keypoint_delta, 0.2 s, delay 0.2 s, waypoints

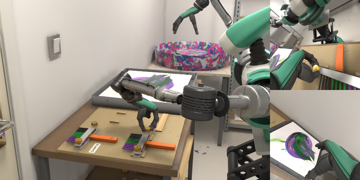R 270 244 1680, 0 100 0, -96 0 26, 96, tips 15 -12 123, 21 106 124, 4 106 125, -13 107 122, -28 104 102. L 47 527 1100, -1 100 0, -89 -1 -45, 17, tips 15 -30 124, 24 -60 125, 6 -63 125, -10 -43 56, -22 -42 51. Base. Camera 577, 0 32 95, 100 0 0

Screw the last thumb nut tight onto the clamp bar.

R500500500 L501500501512501527488500474t500484495i498506498m500507498r501501501l501500500 B500500500
